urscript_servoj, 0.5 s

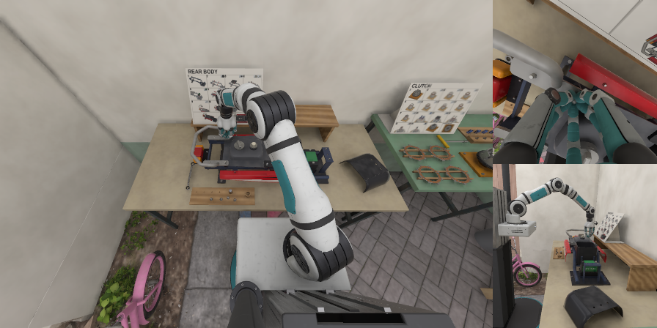R joints -25 51 71 3 55 139, 671 297 198, 4 6 -100, -42 -90 -7, 7, tips 0 -11 147, 10 0 146, 4 10 146, -9 8 147, -11 -5 146. Torso joints 713. Base. Head 0 57. Camera 13 188 906, 54 0 -84, 0 -100 0
servoj([-0.4384, 0.8914, 1.2378, 0.0440, 0.9533, 2.4221])
rq_move(244)
set_thumb([0.000, -0.011, 0.147])
set_index([0.010, 0.000, 0.146])
set_middle([0.004, 0.010, 0.146])
set_ring([-0.009, 0.008, 0.147])
set_little([-0.011, -0.005, 0.146])
set_torso([0.713])
set_base([0.000, 0.000, 0.0000])
set_head([0.0013, 0.9957])

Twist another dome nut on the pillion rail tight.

servoj([-0.4394, 0.8947, 1.2370, 0.0418, 0.9553, 2.8781])
rq_move(255)
set_thumb([-0.001, 0.003, 0.138])
set_index([-0.004, -0.003, 0.138])
set_middle([-0.002, -0.001, 0.139])
set_ring([0.002, -0.005, 0.136])
set_little([0.000, 0.001, 0.139])
set_base([0.000, 0.000, 0.0005])
